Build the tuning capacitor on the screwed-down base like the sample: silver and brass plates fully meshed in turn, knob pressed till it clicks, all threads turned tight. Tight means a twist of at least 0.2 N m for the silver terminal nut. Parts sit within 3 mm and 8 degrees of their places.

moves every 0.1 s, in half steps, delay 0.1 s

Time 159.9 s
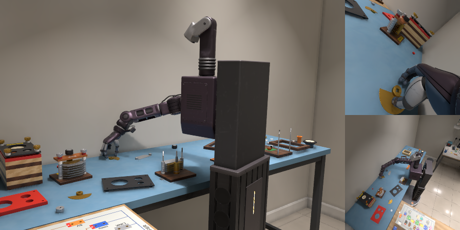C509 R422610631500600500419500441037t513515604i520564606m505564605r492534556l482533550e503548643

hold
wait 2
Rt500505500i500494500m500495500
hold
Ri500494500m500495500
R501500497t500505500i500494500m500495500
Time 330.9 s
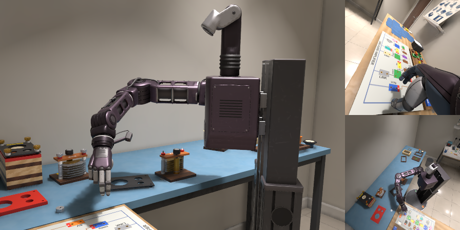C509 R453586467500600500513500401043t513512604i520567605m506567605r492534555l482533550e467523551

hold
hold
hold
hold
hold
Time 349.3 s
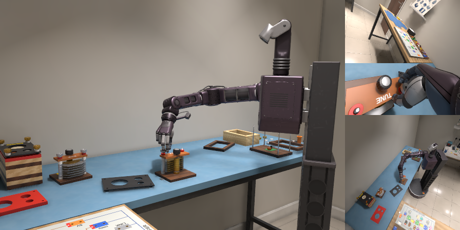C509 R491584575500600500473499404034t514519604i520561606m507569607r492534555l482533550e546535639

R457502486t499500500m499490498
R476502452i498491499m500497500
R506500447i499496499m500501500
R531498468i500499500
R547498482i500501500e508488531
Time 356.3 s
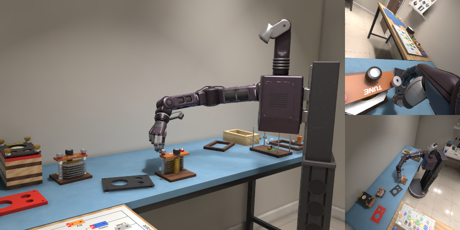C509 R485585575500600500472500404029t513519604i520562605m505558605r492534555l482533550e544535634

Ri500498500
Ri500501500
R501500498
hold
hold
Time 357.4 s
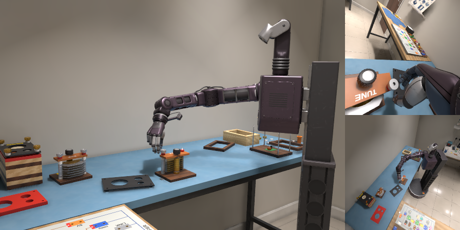C509 R484585573500600500472500404029t513519604i520560605m505560605r492534555l482533550e543535632

R510500498491508473500
R511502495486512460500
R513504495482514453500
R514504497485514456500
R512502497490510467500
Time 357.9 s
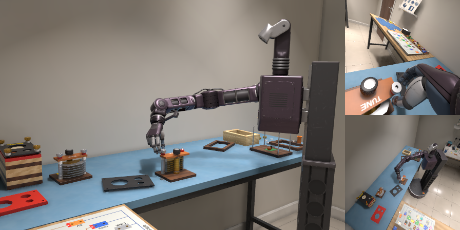C509 R487586572529595488463499407034t513516604i520562605m505563605r492534555l482533550e542539624

R507498496494506483500
hold
R502500500
hold
hold
hold
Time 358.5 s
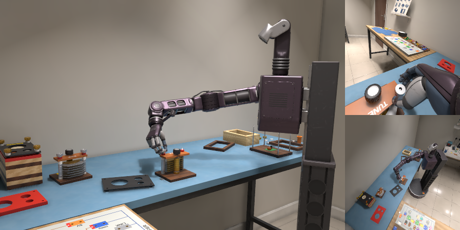C509 R489586572539591483460500408034t513516604i520562605m505563605r492534555l482533550e542540622

R500500500
R500500502
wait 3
Rt500505500i500496500m500496500
hold
Rt500505500i500496500m500496500
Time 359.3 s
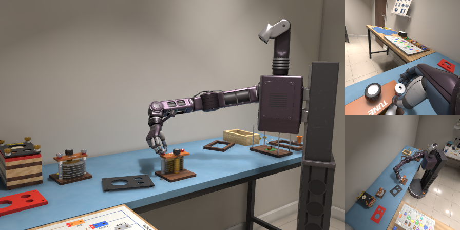C509 R489586572539591483460500408028t513519604i520560605m505560605r492534555l482533550e542540622

Rt500504500i500496500m500496500
Rt500504500i500496500m500496500
Ri500496500m500496500
Rt499499500i500496500m500496500
R501500498500504500500t500501500i500499500m500499500
R500500500502524500500t502522492i499490497m499491496r500500499l500500499
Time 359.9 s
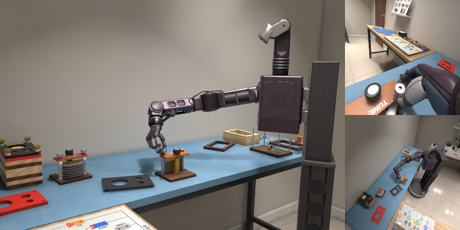C509 R489586572538591483460500409021t513521605i520555605m505555605r492534555l482533550e542540622

R503500503502546500500t505541478i497481492m499483491r500500497l500500498e519500584
R505498503500558500500t508550464i496475487m499477486l501500498
R504498501498560500500t508547466i496474487m499478487l501500498
R502496500499560502500t510546467i496473486m499476486r500500498l501501498e520460563
R500496498500560502500r500500498
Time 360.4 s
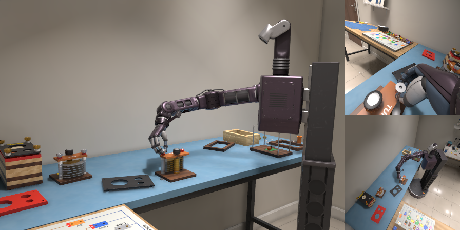C509 R489586573528591469425501434013t509528603i521554605m505553604r492534553l483533548e547536642

R500494498500560502500t513543469i494472485m499475485r500500498l500500498
R498494499499556502500
R498494499497538503500t515542469i494472485m499474483r500500498l500500498
hold
hold
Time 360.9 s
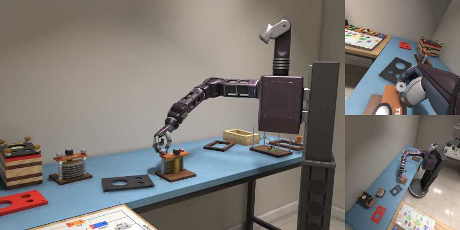C509 R490586572513591460404501471012t506529602i522554605m504554605r492533550l482534545e547523645

Rt517542470i494471485r499501498l500501498
Rt517540473i494474487m500476485l500500499
R493496498t508520492i497487496m500488495r500500499
Rt499500500i501500500m500501500r501499501l500500501
Rt498498500i501502500m500503500l500500501
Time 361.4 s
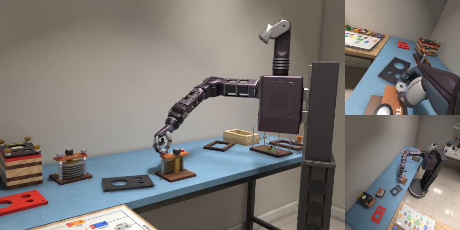C509 R490586572513590459404501471013t507528602i522554605m504554606r492534548l482534544e547523645

Rt499497499i500504499m500505499r500500501
R496498499502484501500t502490500i500510499m501509499r500500502l500500501e504536507
R495500497502462500500t505490501i498507500r499501504l500500503
R496500499500446500500t507491502m501504500e502574491
R495498497500434500500t504497501m501500500r500500503l500500503
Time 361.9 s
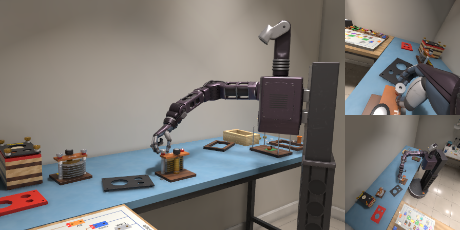C509 R489586572519591463410501456034t509517603i522563605m504564605r492534551l482534546e548533644

R499502496500426500500t502500501r500500502
R500502492500424500500r500500502
R500502492500428502500r500500502l501499502
R501500494500446502500l500500501
R501500498500472502500l500500501
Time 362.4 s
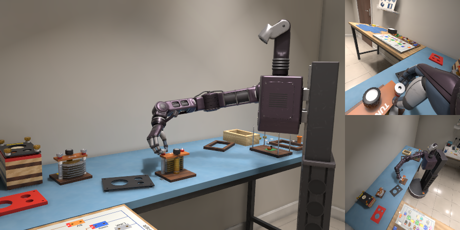C509 R489586572538590480454500411035t512516604i521563605m505563605r492534555l482533549e542540623

Rl500499501
hold
hold
hold
R501500498500500500500t501505500i499495500m500495500
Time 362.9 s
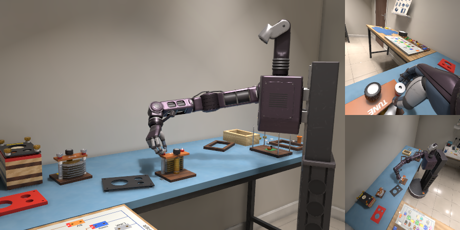C509 R489586572539591483460500408035t512516604i521563605m505563605r492534555l482532550e541540621

hold
Ri499495500m500495500
Rt500504500i500495500m500495500
Rt500504500i500496500m500495500
Rt500504500i500495500m500495500
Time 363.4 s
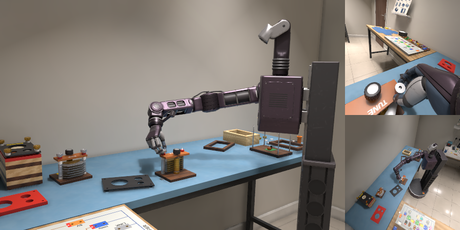C509 R489586572539591483460500408022t513521605i520556605m505555605r492534555l482532550e541540621

Rt500499500i500495500m500495500
R502498500500504500500t501510497i499495498m500496498
R502498500500516500500t503531487i498486494m499486493r500500498l500501498e508494539
R502498501500530500500t507547471i497478489m499479487l501500498
R504498501500538500500t508549466i496475488m499477486r500500497
R502496500500542500500i497473487l501500498
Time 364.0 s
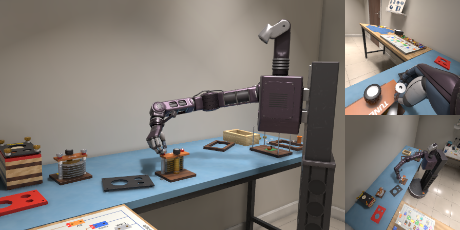C509 R489587572536591478448500415015t512525604i517554605m504551604r492534554l482533549e544540631

R500496500498542500500i498472486m500477486r500500498
R500496500499540502500m500476485r500500498l500500498
R498496500500540502500r500500498l500500498
R498496500500542500500
R498496500500542500500t515544467m499475483r500500498l500500498
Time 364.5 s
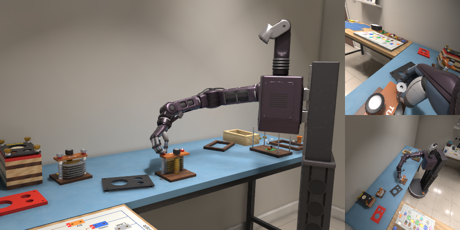C509 R489587572526591467421501439012t506527603i521552605m504552605r492533551l482533546e547535643

R498494500500542502500e501442514
R499494502500542502500
R499494502500538500500t519543468m498476484r500501498l500501499
R499492502500524500500
hold
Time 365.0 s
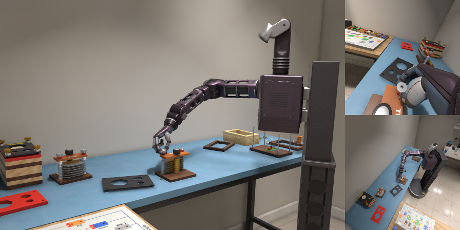C509 R490587572513591460405500469009t503529601i522550604m506551604r492534548l482533544e547524644

Rt521543468r499501499l500501499
hold
Rt519538477i495480490m498480488
R497494503t507514496i498493498m499493497r501500500
Rt499499500i500501500m500501500l500499501
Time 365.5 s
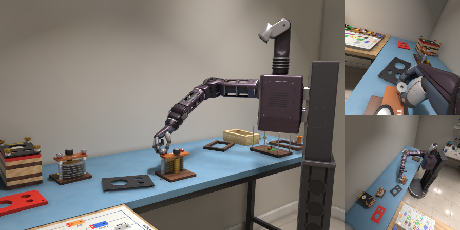C509 R490587572513590459404500471010t504528602i521551605m506551604r491535547l482535543e547524644

Rt499498500i501503500m500503500
R497496503500498500500t500496499i500504499m500504499
R496496501502482501500t505489501i499511500m500511500r499499501l500500502
R498498499502462501500t509488502i499512500m500512500r499499505l500500503
R499498496500452500500t508492502i498508500m500506500
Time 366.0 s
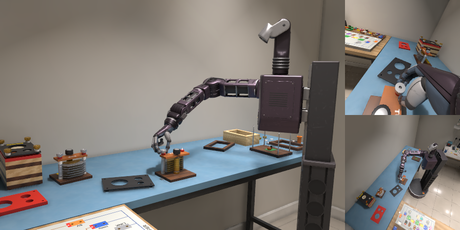C509 R489586573515591461407500463027t505520602i522559605m506560605r492534548l482534545e547526644

R497500497500440500500t505498501i499501500l501499504
R497500495500428500500m500498500r500500502
R499500494500424500500r500500502
R500500492500426500500l500500502
R502498493500444502500t501501500r500500502l500500501
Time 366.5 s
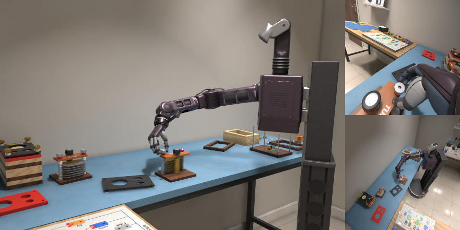C509 R488586572535590476443500418035t512515604i520563605m506563605r492534553l482533549e543539628

R503498497500472502500
hold
Rr500500501
hold
hold
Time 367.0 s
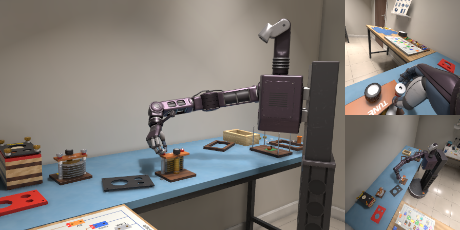C509 R489586572538591483460500408034t512516604i520563605m506563605r492534555l482533550e542539622

R501500498t500504500i500496500m500496500
hold
Ri500496500m500496500
Rt500503500i500496500m500496500
Rt500503500i500496500m500496500
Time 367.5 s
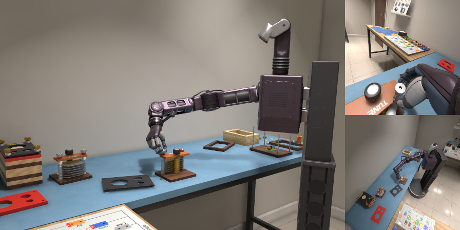C509 R489586572538591483460500409026t513520604i520559605m506559605r492534556l482533550e542539622

Ri500496500m500496500
R502498500500498500500t500503500i500496500m500496500
R502498500500502500500t500498500i500496500m500496500
R502498500500516500500t501508498i499496499m500496499
R502500501500530500500t503529488i497487495m499487494r500500498l500501498
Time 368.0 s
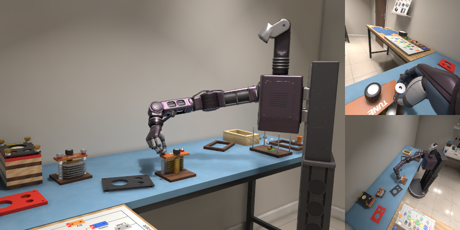C509 R489586572538591482458500409021t512521604i521554605m506554605r492534556l482533550e542539624

R503500503500538500500t507545473i496479490m498479488l501500498e517496570
R502498501500540500500t508547467i496475487m498477485r500500497
R500496500498540500500t510546468i495473486m498476485l501500498
R500494498498542500500t510544469m497475484r500500498
R500494498499542502500i494472486r500500498l500500498
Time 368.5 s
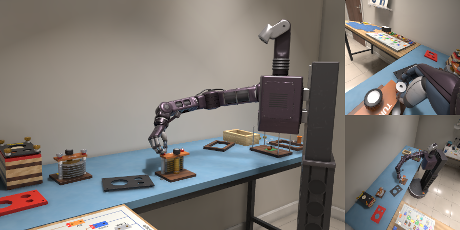C509 R489587572531590471430501428013t508527602i522553605m505552605r492533553l483533547e546537640

R498496499500540502500t514543469r500500498l500500498
R498494500500540502500e503448520
R499494502500542502500t519543469i494476487r500500498l500500498
R499494502500542500500e498438500
R499492504500538500500t522542469i494476486r500501498l500501498e500456502
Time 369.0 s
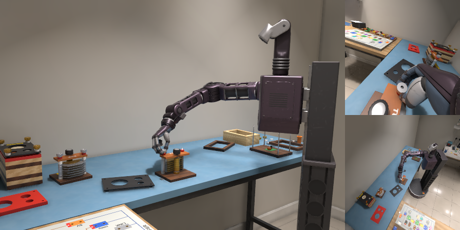C509 R490587572518591462409500458008t501530601i522549604m505551604r492533550l482533545e547525644

R497492503500524502500e500476500
R497492503e500490500
R497492503502504500500t524541468i494476485m498475484r500501499l500501499e500496500
hold
hold
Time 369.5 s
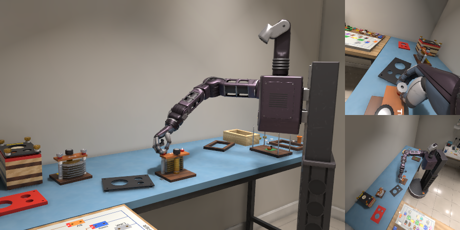C509 R490587572513590459404500471008t502530601i521549604m505551604r492535548l482534543e547523644

Rt521539476i495479489m499479488
R497494503t508516495i498491497m500491497
Rt499500500i501500500m500501500
R497494503t499498499i500502500m501503500
Rt500496499i500504499m500504499
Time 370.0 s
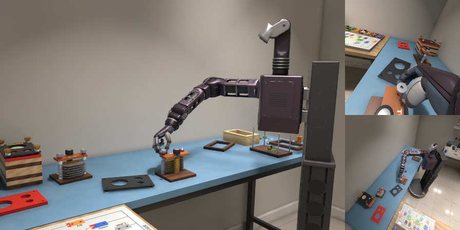C509 R489587572513590459404500472014t501527602i522552605m505554605r492535548l482535542e547523644

Rt505486501i499514500m500513500r500499502l500499503
Rt510485503i499515500m500515500r500499505
Rt510489502i498510500m500509500l500498505
R501498498t506497501i498502500m500501500l500499502
Rr500500502l500500501
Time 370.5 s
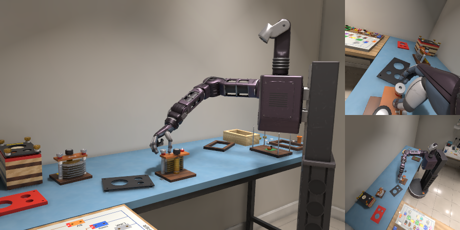C509 R489586572512591459404500472042t511512604i520566605m505567605r492534552l482533547e547523644

Rt501502501r500500503l501500503
hold
R502500500500504502500t501505500i500498500m500498500
R502500500500514500500t502517497i500492499m500492498r499500499l500500499
R502500500500522500500t501507499i500497500m500497500r499500500l500500501
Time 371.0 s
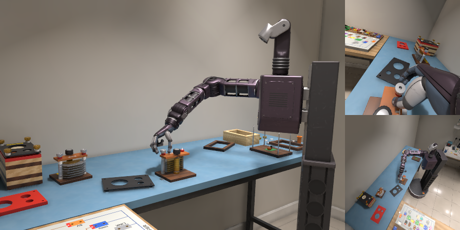C509 R489586572510591459403500476031t513519604i520563605m505563605r492534555l482533549e547523645

R503500497500524500500t501517496i499491499m500491498r500500498l500500499
R501498498500518500500t500492501i500503501m500503501r500500501l500500501
R500498498500510500500t500491502
Rt500488502
Rt500495501
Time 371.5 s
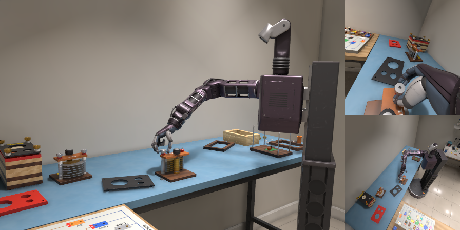C509 R489586572505591458401500489034t513515605i520562605m505562605r492534555l482533550e548525646

R501500498t500500499
Rt500509499i500495500m500496500
R501502498t500508500
Rt500505500i500494500m500496500
Rt500504500i500494500m500496500
Rt500500499i500494500m500496501
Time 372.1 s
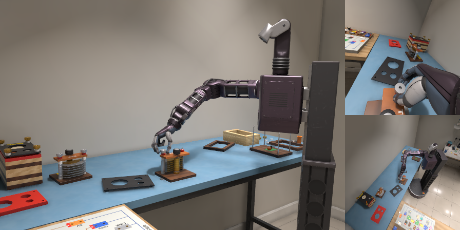C509 R489587572505591458401500489024t513521605i520557606m505558605r492534555l482533550e548525645

R501498498i500494500m500496501
Ri500499500m500495500
Rt500499500m500494499
R504498499500506500500i500500499m500494499
R504498499500522500500t501507499i499493498m500496498
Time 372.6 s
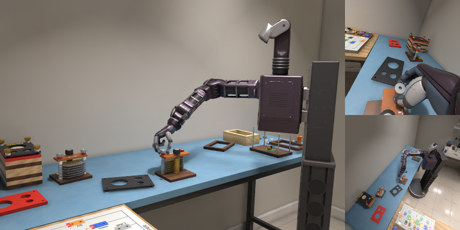C509 R489586572505591458401500489021t512520604i520554606m505553606r492534555l482533550e548526646

R506498499500536500500t503527491i498483494m499487493r500500498l500500498e500518498
R505498497500540502500t506542478i496475489m498479487
R504498499500540502500t508547469i495471485m498475484r500500497l501500498
R504496499500540500500t508541475i495474487m499478486l501501498
R502496500500540500500t508536481i495476489m498480489r500500498e491506480
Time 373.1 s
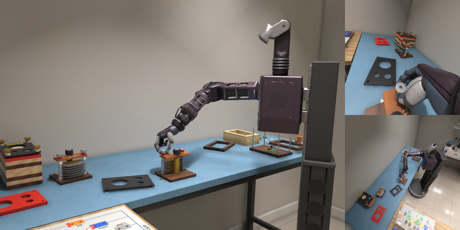C509 R489587572492590458402500520013t509525603i521552605m506551605r492534553l482533548e547531643

R502496500502540501500t511534483i495477490m499481490r500500498l500500498
R504494501502542501500t514536480i496477489m499480489r500500498l500500498
R506494501500542500500t516541475i495476487m499478487r500500498e488504470
R506494501500540500500t518544470i494473485m498476484r500500498l500500498e485484463
R506494501500540500500t519544468i494472484m498474483r500501498e484474459
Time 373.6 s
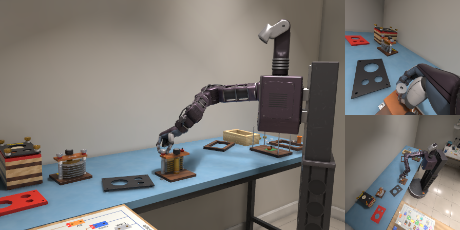C509 R489587572478591464414500551011t504526602i521549605m505550605r492534550l482534545e544533637

R504494501500534500500t521543468m498474482l500501498
Ri493473483r500501499
R505494503
R505494503500502498500t524542468i493473483m498473482r500501499l500501499
hold
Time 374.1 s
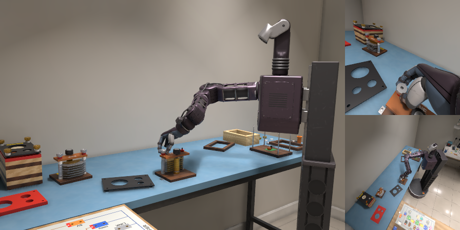C509 R489587572470590469427500568008t501529601i522548605m506550605r492535548l482535543e542530630

Ri493472482
Rt520535480i493478488m499479487
Rt508514497i497492497m500492497
R503496503t500499500i500501500m500501500
Rt500497500i500503500m501503500
